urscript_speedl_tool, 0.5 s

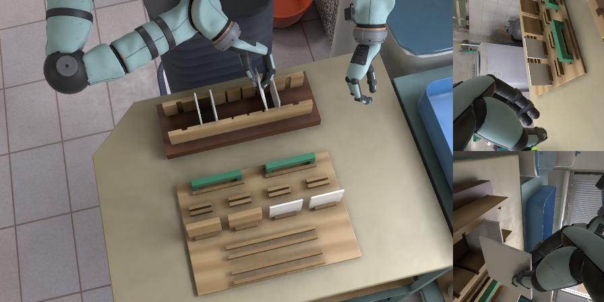R 17 1086 620, 15 72 -68, 98 0 21, 0, tips 13 33 106, 17 45 105, 4 44 104. L 243 1066 578, 42 85 -32, 60 0 80, 12, tips 13 -27 105, 17 -51 105, 4 -52 105. Base. Camera 1232, -5 92 39, 100 5 0

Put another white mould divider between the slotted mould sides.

speedl(in_tool([0.009, 0.000, -0.002, 0.00, 0.00, -0.03]), a=5) # right
rq_move(255) # right
set_thumb([0.000, 0.000, 0.000]) # right
set_index([0.000, 0.000, 0.000]) # right
set_middle([0.000, 0.000, 0.000]) # right
speedl(in_tool([0.000, 0.000, 0.000, 0.00, 0.00, 0.00]), a=5) # left
rq_move(215) # left
set_thumb([0.000, 0.000, 0.000]) # left
set_index([0.000, 0.000, 0.000]) # left
set_middle([0.000, 0.000, 0.000]) # left
set_base([0.000, 0.000, 0.000])
